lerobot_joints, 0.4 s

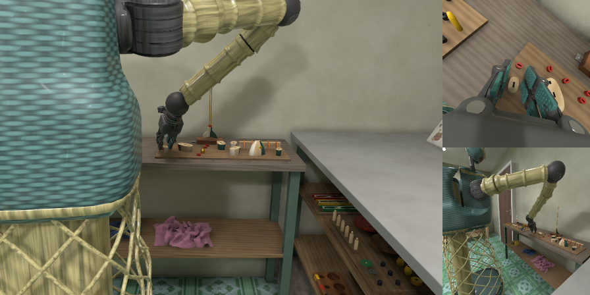R joints 106 47 34 124 15 38 -80, 671 -197 51, 58 25 -78, 39 -92 -1, 30. Torso joints 722. Base. Camera -826 -316 463, 96 -7 -28, -6 -100 3
{"j1.pos": 106.3, "j2.pos": 46.6, "j3.pos": 33.6, "j4.pos": 124.1, "j5.pos": 15.0, "j6.pos": 37.9, "j7.pos": -80.2, "grip.pos": 27, "t1.pos": 721.8, "forward.pos": 0.0, "left.pos": 0.0, "turn_left.pos": 0.0}

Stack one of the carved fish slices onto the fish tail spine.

{"j1.pos": 105.9, "j2.pos": 46.8, "j3.pos": 33.9, "j4.pos": 124.0, "j5.pos": 14.7, "j6.pos": 37.9, "j7.pos": -80.3, "grip.pos": 0, "t1.pos": 721.4, "forward.pos": 0.0, "left.pos": 0.0, "turn_left.pos": 0.0}
